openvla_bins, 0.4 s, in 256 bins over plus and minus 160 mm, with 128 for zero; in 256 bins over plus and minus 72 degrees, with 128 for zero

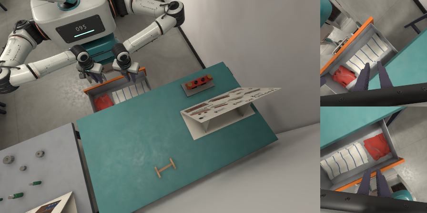R -382 -161 957, -2 34 94, -98 -17 4, 17. L -174 -163 931, 2 31 95, 98 19 -8, 24. Base. Camera 1758, -2 -35 -94

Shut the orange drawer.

142 114 135 130 136 156 23 180 97 134 124 136 149 47 128 128 128
